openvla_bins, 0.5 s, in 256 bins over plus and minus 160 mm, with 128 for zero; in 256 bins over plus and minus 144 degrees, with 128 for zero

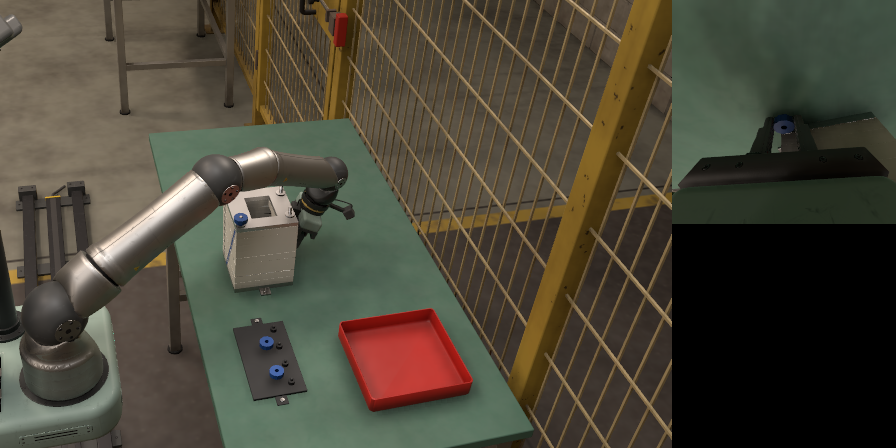R -111 50 1992, -45 73 51, 12 62 -78, 29. Base. Camera 1281, 10 -79 -61

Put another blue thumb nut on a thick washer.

133 103 110 128 128 128 0 128 128 128
